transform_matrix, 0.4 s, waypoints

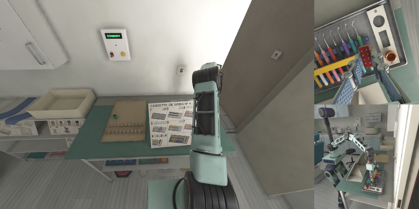R 648 -260 106, 6 0 -100, -10 -99 -1, 21. Base. Camera 2 132 682, 72 -3 -69, -4 -100 0
matrix: 0.993 -0.103 0.060 0.648 -0.104 -0.995 0.000 -0.260 0.059 -0.006 -0.998 0.106; gripper: 0.021
base: 0.000 0.000 0.000

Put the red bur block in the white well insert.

matrix: 0.997 -0.005 0.076 0.656 -0.005 -1.000 0.004 -0.319 0.076 -0.004 -0.997 0.070; gripper: 0.014
